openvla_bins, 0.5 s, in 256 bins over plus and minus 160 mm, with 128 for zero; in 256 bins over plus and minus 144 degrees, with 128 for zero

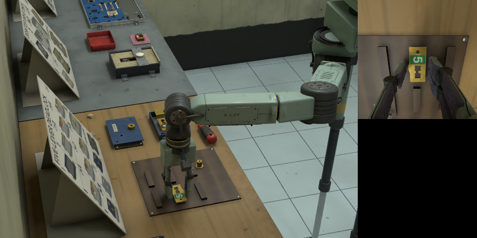R -2 185 1610, 0 84 54, -96 14 -22, 40. Base. Camera 1063, -1 -84 -55

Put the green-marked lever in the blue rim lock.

129 129 129 128 128 128 56 128 128 128
